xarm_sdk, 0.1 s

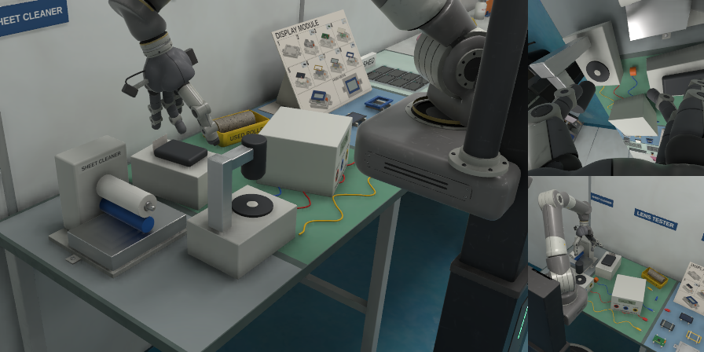R 509 196 244, -29 -23 -93, 93 -29 -21, 115, tips 0 -71 176, 30 121 160, 0 66 178, -30 125 157. Base. Camera -319 1040 769, 53 -70 -47, -78 -62 3
arm.set_servo_cartesian([509.4, 196.1, 244.0, -167.1, 17.3, 76.4])
arm.set_gripper_position(640)
arm.move_thumb(0.0, -71.5, 175.9)
arm.move_index(30.3, 121.4, 160.0)
arm.move_middle(0.0, 66.4, 178.1)
arm.move_ring(-30.3, 124.9, 156.8)
base.move(0.0, 0.0, 0.0)

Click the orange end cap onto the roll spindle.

arm.set_servo_cartesian([511.6, 178.2, 235.7, -171.0, 15.8, 62.8])
arm.set_gripper_position(585)
arm.move_thumb(0.0, -63.5, 175.9)
arm.move_index(30.3, 124.5, 157.0)
arm.move_middle(0.0, 61.4, 178.0)
arm.move_ring(-30.3, 124.2, 156.5)
base.move(0.1, 0.0, 0.0)
